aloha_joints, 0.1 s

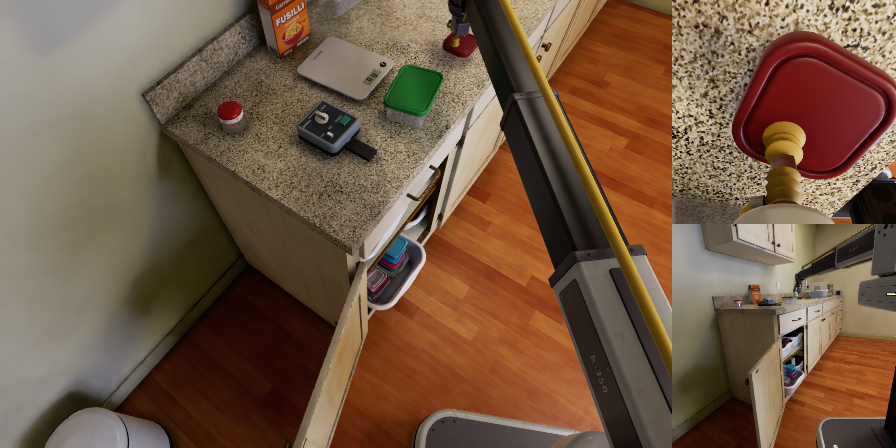R joints 75 89 282 303 0 -89 1, 318 -1032 822, 0 0 -100, -97 -23 0, 0. Torso joints 662. Camera 408 -19 1612, 14 -48 -87, -98 -17 -7
[1.317, 1.560, 0.282, 0.303, 0.003, -1.554, 0.019, 0.00, 0.662]

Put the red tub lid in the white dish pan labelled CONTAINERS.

[1.325, 1.567, 0.276, 0.298, 0.003, -1.563, 0.010, 0.00, 0.662]
